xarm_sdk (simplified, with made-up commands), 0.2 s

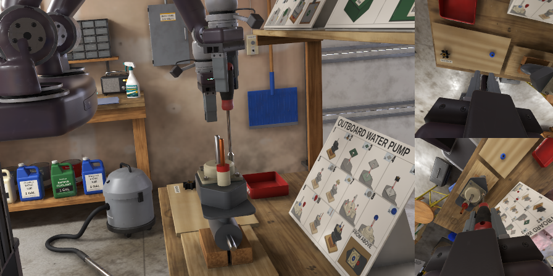R 445 -64 397, 0 -1 -100, 65 76 -1, 32. L 437 185 283, 0 0 -100, 1 -100 0, 19. Base. Camera 267 -1110 533, 12 97 -23, 99 -14 -7
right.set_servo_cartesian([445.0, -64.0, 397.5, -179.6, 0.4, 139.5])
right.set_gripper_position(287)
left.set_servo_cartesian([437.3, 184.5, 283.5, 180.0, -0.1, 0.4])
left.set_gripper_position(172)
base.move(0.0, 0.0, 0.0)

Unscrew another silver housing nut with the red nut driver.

right.set_servo_cartesian([445.6, -64.0, 409.3, -179.2, 0.3, 138.5])
right.set_gripper_position(201)
left.set_servo_cartesian([437.1, 184.3, 283.6, 179.9, -0.2, 0.2])
base.move(0.2, -0.1, 0.0)
